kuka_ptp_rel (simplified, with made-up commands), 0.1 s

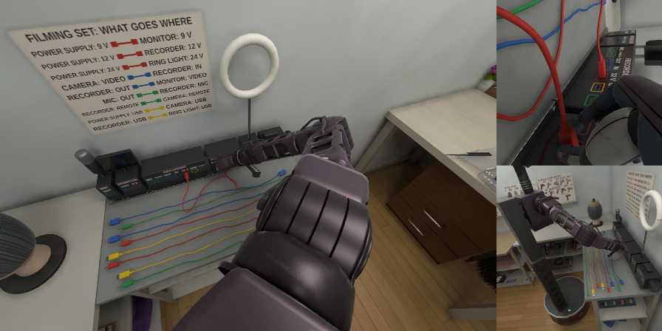R joints 0 71 -39 82 -1 6 15, 430 -442 58, 51 -37 -77, 60 80 1, 6, tips 14 26 104, 14 52 105, 6 37 53, -9 36 47, -18 35 43. Torso joints 733. Base. Head -59 52. Camera 88 -68 697, 31 -53 -79, -86 -51 0

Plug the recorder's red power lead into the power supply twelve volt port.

GRIP(11.1)
SET_middle({middle_x 0.0, middle_y -1.0, middle_z 2.2})
SET_ring({ring_x 0.0, ring_y -0.5, ring_z 1.6})
SET_little({little_x 0.5, little_y -1.0, little_z 1.7})
